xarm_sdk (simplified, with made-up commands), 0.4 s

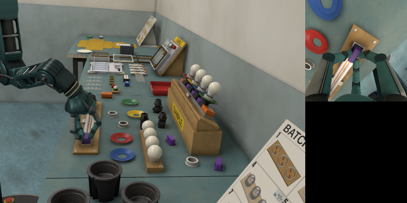R 399 -152 839, 11 3 -99, -98 -16 -11, 15, tips 0 -20 152, 12 7 150, -12 7 150. Base. Camera 630 -1074 1318, -1 94 -34, 100 4 7
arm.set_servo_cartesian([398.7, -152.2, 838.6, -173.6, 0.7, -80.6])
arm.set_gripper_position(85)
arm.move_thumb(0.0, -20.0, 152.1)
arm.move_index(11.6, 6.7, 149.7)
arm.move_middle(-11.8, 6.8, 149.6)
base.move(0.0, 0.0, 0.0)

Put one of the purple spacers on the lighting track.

arm.set_servo_cartesian([399.7, -152.2, 836.5, -175.1, 0.6, -80.6])
arm.set_gripper_position(3)
arm.move_thumb(0.0, -9.7, 147.7)
arm.move_index(6.1, 2.0, 146.9)
arm.move_middle(-7.0, 2.9, 146.7)
